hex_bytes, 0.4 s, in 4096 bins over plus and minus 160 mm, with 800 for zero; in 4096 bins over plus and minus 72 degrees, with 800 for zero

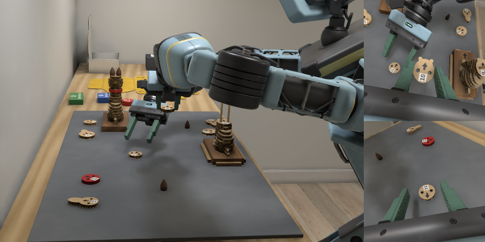R -107 452 1289, -26 56 -79, -95 0 32, 59. L -25 344 1257, -3 77 63, 100 0 5, 37. Base. Camera 515, 1 30 96, 100 -4 0

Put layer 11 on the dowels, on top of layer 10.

80080080080080080076FA92D6177B83C7FC7C3BD4800800800
